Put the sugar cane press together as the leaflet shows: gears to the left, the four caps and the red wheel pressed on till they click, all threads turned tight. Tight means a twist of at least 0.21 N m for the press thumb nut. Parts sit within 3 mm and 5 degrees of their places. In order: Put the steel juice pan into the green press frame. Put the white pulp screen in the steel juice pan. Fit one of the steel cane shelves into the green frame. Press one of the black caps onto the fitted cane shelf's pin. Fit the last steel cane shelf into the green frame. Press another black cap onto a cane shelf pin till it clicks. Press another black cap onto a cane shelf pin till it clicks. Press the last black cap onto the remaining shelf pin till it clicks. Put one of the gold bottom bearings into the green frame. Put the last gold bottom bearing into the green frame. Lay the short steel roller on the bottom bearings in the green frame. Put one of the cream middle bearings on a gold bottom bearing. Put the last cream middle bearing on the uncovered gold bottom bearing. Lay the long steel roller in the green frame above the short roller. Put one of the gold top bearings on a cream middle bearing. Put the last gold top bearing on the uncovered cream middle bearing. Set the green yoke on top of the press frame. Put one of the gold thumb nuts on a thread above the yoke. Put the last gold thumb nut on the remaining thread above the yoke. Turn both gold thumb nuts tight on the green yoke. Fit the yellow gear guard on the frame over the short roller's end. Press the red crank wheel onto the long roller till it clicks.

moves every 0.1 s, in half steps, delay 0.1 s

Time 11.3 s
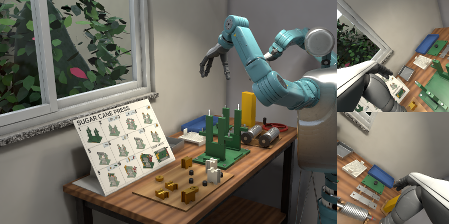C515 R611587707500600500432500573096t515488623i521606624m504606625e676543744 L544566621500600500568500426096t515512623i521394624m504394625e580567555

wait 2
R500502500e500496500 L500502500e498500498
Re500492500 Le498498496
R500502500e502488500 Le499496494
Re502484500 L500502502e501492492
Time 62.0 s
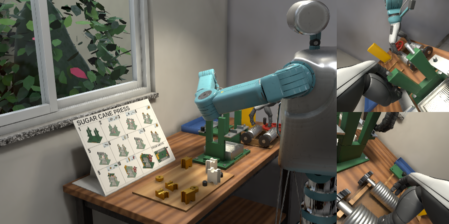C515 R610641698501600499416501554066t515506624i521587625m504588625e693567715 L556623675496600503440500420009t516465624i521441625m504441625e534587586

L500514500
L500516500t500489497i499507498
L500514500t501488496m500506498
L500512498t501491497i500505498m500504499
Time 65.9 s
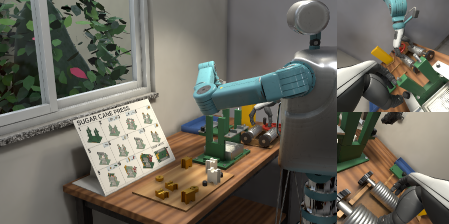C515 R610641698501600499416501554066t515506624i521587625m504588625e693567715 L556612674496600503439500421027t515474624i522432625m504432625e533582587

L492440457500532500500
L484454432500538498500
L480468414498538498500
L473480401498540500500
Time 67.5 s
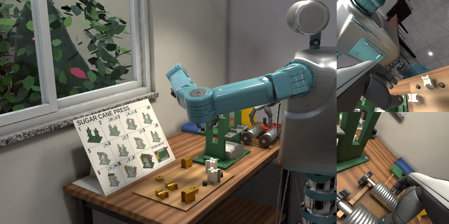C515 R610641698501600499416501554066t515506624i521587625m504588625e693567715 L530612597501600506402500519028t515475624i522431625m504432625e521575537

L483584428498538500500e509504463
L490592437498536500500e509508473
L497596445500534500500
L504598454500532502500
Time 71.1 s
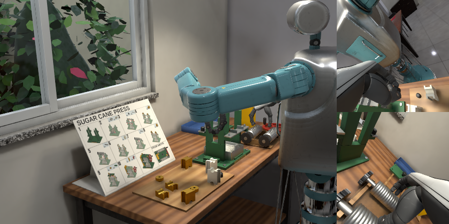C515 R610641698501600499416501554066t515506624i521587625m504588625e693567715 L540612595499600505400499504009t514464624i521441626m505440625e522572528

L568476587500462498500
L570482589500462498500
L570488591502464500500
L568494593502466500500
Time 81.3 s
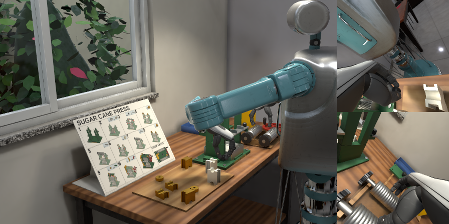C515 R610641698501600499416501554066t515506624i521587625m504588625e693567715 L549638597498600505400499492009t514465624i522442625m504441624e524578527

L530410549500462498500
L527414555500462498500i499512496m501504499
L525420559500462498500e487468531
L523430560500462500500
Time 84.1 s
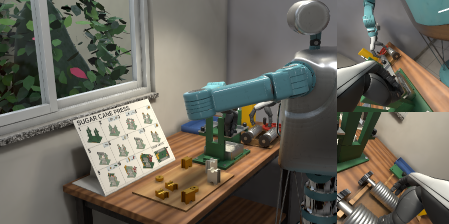C515 R610641698501600499416501554066t515506624i521587625m504588625e693567715 L559627626496600504440500420009t515466624i521442626m504441624e521575539

hold
L498518498
L498516498
L498512498
L498506498
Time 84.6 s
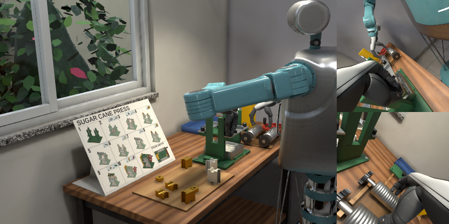C515 R610641698501600499416501554066t515506624i521587625m504588625e693567715 L559627626496600504440501420009t515466624i520443625m504442624e521575539

L498500498
L498496500
L498496500
hold
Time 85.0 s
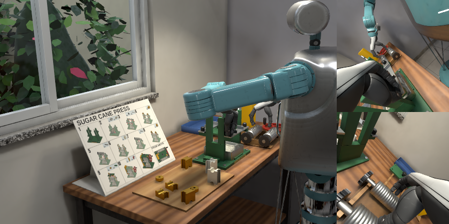C515 R610641698501600499416501554066t515506624i521587625m504588625e693567715 L559627626496600503440500420009t515466624i521442626m504441625e521575539

hold
Lt501492498i500506498m500502499
Lt500501500i500501500m500501500
Li500499500m500499500
Lt500501500i500498500m500498500
Lt500501500m500497500
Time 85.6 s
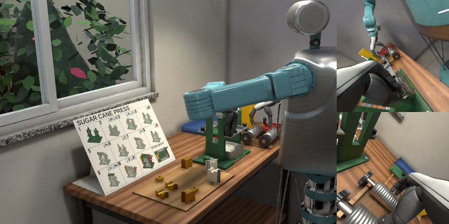C515 R610641698501600499416501554066t515506624i521587625m504588625e693567715 L559627626496600503440500420012t515468625i521441626m504441625e521575539

Lt500502500i499498500m500497500
Lt500506500i499493499m500494500
Lt500504500i500492499m500496500
Li501495499
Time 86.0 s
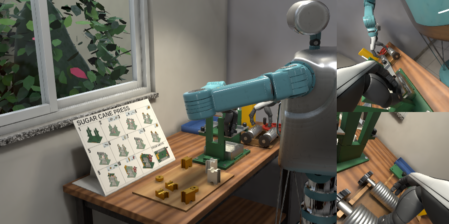C515 R610641698501600499416501554066t515506624i521587625m504588625e693567715 L559626626496600503440500420021t515472625i520436625m504435625e521574539

Li501499500
hold
hold
L500486500i500501500
L500460500
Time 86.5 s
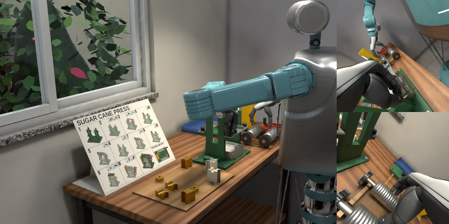C515 R610641698501600499416501554066t515506624i521587625m504588625e693567715 L559626626496600503440500420024t515473625i521433625m504434625e521574539

L500438500
L500428498
L498434496t500505499i500495500m500494500
L491450493498504500500i500494500e497470492
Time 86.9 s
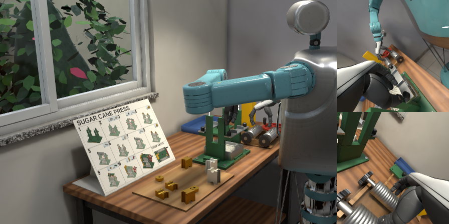C515 R610641698501600499416501554066t515506624i521587625m504588625e693567715 L559611625496600503440500420026t515474624i521433625m504433625e520568539

L476464480498506500500t500505500
L456470460498508500500i500498500
L441482442496508500500
L430502431496508500500
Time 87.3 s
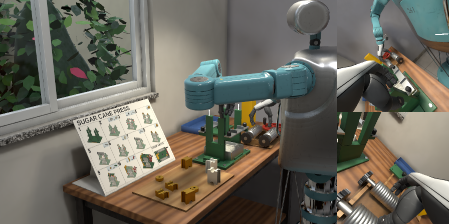C515 R610641698501600499416501554066t515506624i521587625m504588625e693567715 L552605619496600502437499423035t515478624i521428625m504428625e520564534

L426524429496508500500
L426538431498506500500
L430548433496506500500
L432556435496506500500
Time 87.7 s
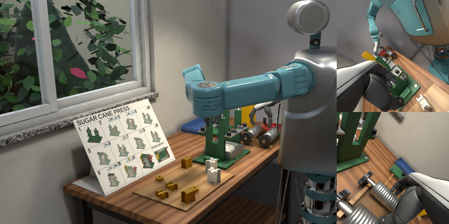C515 R610641698501600499416501554066t515506624i521587625m504588625e693567715 L536611604496600501433498426035t515479624i521428625m504428625e525566519

L433560438498506502500e517504467
L435564440498506502500
L435564442498506502500
L437566442496506500500
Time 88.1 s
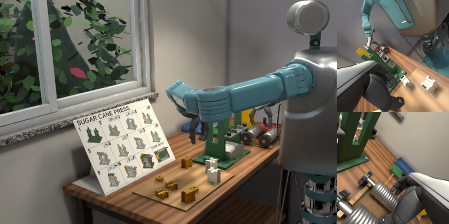C515 R610641698501600499416501554066t515506624i521587625m504588625e693567715 L522624591496600500429497429035t515479624i521428625m504428625e529568511

L437568444496506500500
L437568446498506502500
L437566446498506502500
L438560448498506502500
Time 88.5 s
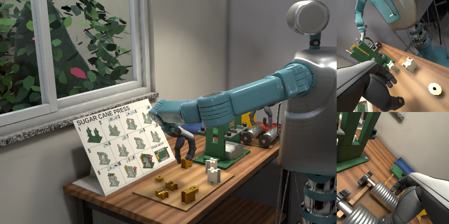C515 R610641698501600499416501554066t515506624i521587625m504588625e693567715 L508638579497600498426496433035t515479624i521428625m504428625e530572511

L448550457498506502500
L463534468
L480518482498502502500
L491506493
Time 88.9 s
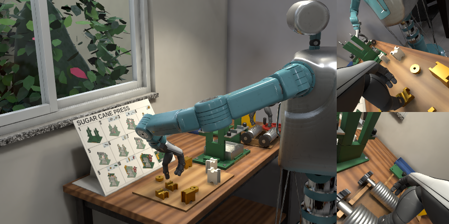C515 R610641698501600499416501554066t515506624i521587625m504588625e693567715 L498648570497600497424496435035t515479624i521428625m504428625e528576514

hold
hold
hold
Le498492502
R500502500 L500502500
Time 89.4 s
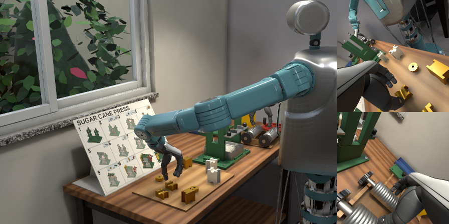C515 R610641698501600499416501554066t515506624i521587625m504588625e693567715 L498648570496600497424495435035t515479624i521428625m504428625e528576515

Re494490499 Le499490508
Re492484499 Le501486510
Re490478499 Le501484514
Re488478499 Le503484516
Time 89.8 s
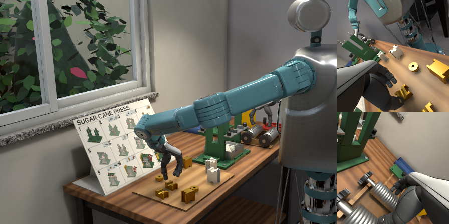C515 R610641698501600499416501554066t515506624i521587625m504588625e692565715 L497648570496600497424495435035t515479624i521428625m504428625e528573516

Re486476499 Le502482518
Re486476499 Le502480518
Re486476499 Le504480520
Re486476497 Le504482520
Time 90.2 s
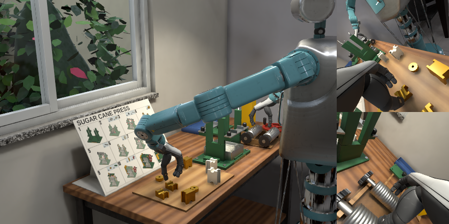C515 R610641698501600499416501554066t515506624i521587625m504588625e690560715 L498649570496600497424495435035t515479624i521428625m504428625e529570520

Re486478497 Le504484520
R500500500e488482497 L500500500e504486518
Re490484497 L500498500e505488516
R500498500e494488497 Le503490512
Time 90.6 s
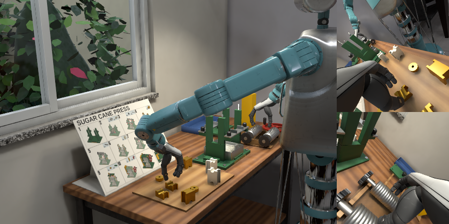C515 R610641698501600499416501554066t515506624i521587625m504588625e687555714 L498649570496600497424495435035t515479624i521428625m504428625e530566524

Re496494498
hold
hold
hold
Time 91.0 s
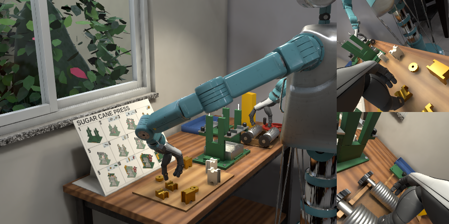C515 R610641698501600499416501554066t515506624i521587625m504588625e686554714 L498649570496600497424495435035t515479624i521428625m504428625e530565527

hold
R517498488 L500520500
R535500473 L500542502t500496500i500502500m500502500
R543508470 L502546502t500494500i500504500m500504500
R541516474502502500500 L500538500t500494500i500504500m500504500
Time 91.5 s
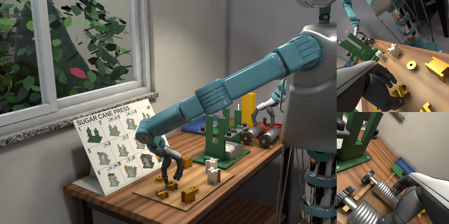C515 R614641695501600499416501554066t515506624i521587625m504588625e689554713 L498653570496600497424495435034t515478624i521428625m504429625e531568529

R530522481 L500522500t500495500i500504500m500504500
R515526487 Lt500499500i500504500m500504500
R505536494e484514501 Lt501488497i500507498m500503499
R500542498t500503500i500497500m500497500e482518500 Lt503470489i499517494m500508497
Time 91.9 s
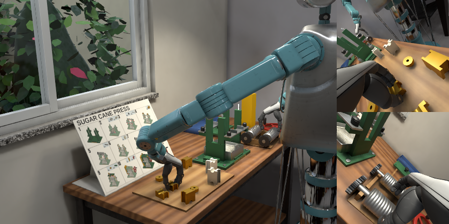C515 R620645691501600500416501555066t515506624i521587625m504588625e691557712 L498658570496600497424495435025t515473625i521433625m504433625e531571533

R500538502t500508500i500492500m500492500e486518499 Lt505459480i499524490m501512494
R502528500t500512500i500488500m500488500e486514499 Lt504464483i499522491m501512495
R500514500t500511500i500488500m500488500 Lt504465484i499523491m500513495
Rt500510500i500489500m500489500 Lt503468486i499522492m500512496
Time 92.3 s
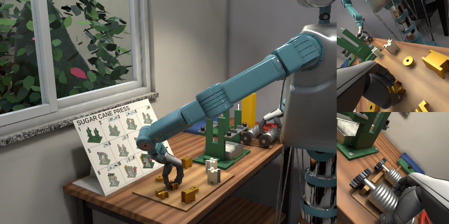C515 R620653691501600500416501555052t515513624i521580625m504580625e687560712 L498658570496600497424495435021t515470624i522434625m505434625e531571533

Rt500506499i500496499m500499499 Lt503471488i499519493m500511496
Rt502526494i499485497m500494498 Lt502476491i499516495m500509497
Rt504543484i499474491m500488495 Lt502480493i498513496m500507497
Rt505547481i499469490m500484495 Lt501483495i499511497m500507498
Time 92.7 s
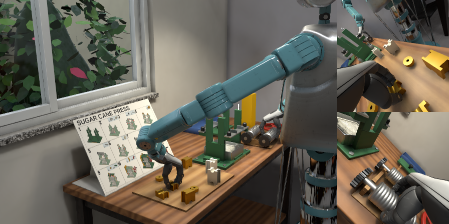C515 R620654691501600500416501555044t515517624i521576625m504576625e687560712 L498658570496600497424495435021t515470624i522434625m504433625e531571533

R500500500t505548480i499466488m501481494 Lt501485495i499510497m500506498
Lt501485496
Lt501484495
Lt502481494i499513497m501507498
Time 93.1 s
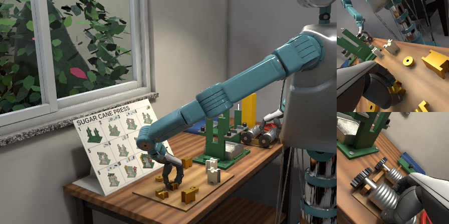C515 R620654691501600500416501555042t515518624i522575625m505576625e687560712 L498658570496600497424495435022t515471624i521434625m504433625e531571533

Lt502479493i500513496
Lt502477492i500515495m501509497
Rt505546481i498468489m500482495 L498496500t502479493i500514496m500508497
L500470502i499513496
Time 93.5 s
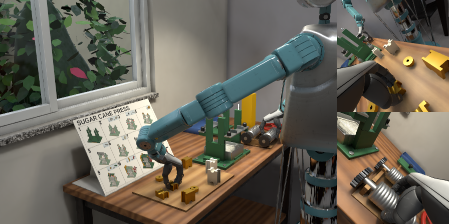C515 R620654691501600500416501555042t515518624i523575625m505576625e687560712 L498658570496600497424495435021t515471624i522435625m505434625e531571533

Rt505545482 L503440506
Rt504544483i497469490m500483495 L516418520500498500500t502481494i499512496
L529408537500496500500e495444449
Rt504543483i497470490 L541410552m500507497e496446461
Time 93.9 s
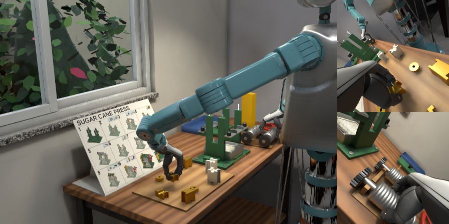C515 R620654691501600500416501555042t516518624i523575625m505576625e687560712 L499647572496600497424494435022t515471624i521434625m504434625e530564525

L550420563500496498500
L556430569500496498500
L555434575500496498500t502480494
Rt505544483i500469490 L557436578500496498500
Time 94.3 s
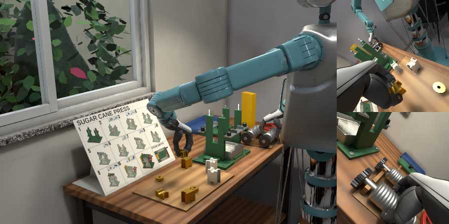C515 R620654691501600500416501554042t515518624i520575625m504576625e687560712 L509630585495600496426494433022t515471624i521434625m504434625e529555520

L557438580
L557442580502496500500e485482535
L555444581
L557444582500496498500
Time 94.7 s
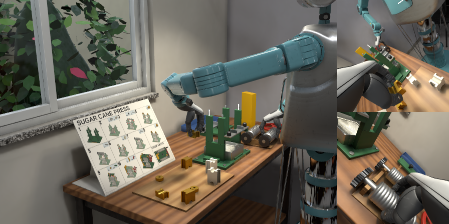C515 R620654691501600500416501555042t515518624i522575625m504576625e687560712 L522616602495600496428494431022t515471624i521434625m504434625e527552525

L555442583500494498500
L555444583
L555446583502496500500e490478565
L557448584502494500500e493476574
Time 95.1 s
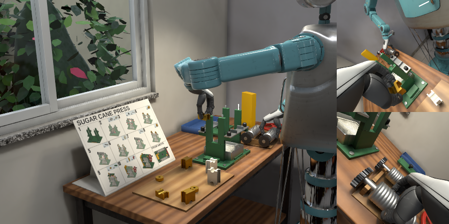C515 R620654691501600500416501555042t515518624i522575625m504576625e687560712 L534604620496600496430494429022t515471624i521434625m504434625e524549537

L557450584500494500500e497476576
L558454586500494498500e502478583
L560460588502494500500e508478585
L562472590502494500500e514480586
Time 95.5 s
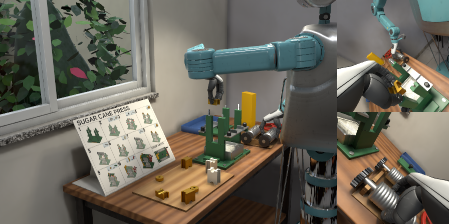C515 R620654691501600500416501555042t515518624i522575625m504576625e687560712 L548593640497600495434494425022t515471624i521434625m504434625e524542558

L566488586500492500500
L567510582502492500500t501481494m501507498
L565532574502494500500
L551554555502494500500
